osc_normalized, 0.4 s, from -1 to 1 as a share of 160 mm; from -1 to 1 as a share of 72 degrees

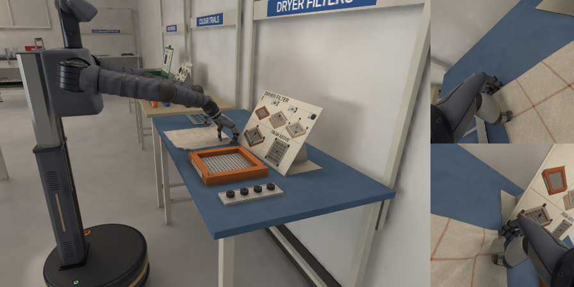R 723 -71 880, 0 0 -100, 95 -30 0, 50, tips 15 14 125, 21 79 126, 4 79 126, -12 80 122, -27 82 109. L 711 185 880, -12 -1 -99, -99 -5 12, 51, tips 15 -14 124, 20 -80 125, 4 -79 125, -12 -80 122, -27 -82 109. Base. Camera 265 -1396 1388, 27 90 -36, 96 -28 0

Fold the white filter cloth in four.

[-0.017, 0.002, 0.119, 0.000, 0.000, 0.014, -0.04, 0.000, 0.000, 0.000, 0.000, 0.000, 0.000, 0.000, 0.000, 0.000, 0.000, 0.000, 0.000, 0.000, 0.000, 0.000, -0.016, -0.001, 0.118, 0.005, -0.008, -0.001, -0.06, 0.000, 0.000, 0.000, 0.000, 0.000, 0.000, 0.000, 0.000, 0.000, 0.000, 0.000, 0.000, 0.000, 0.000, 0.000, 0.000, 0.000, 0.000]
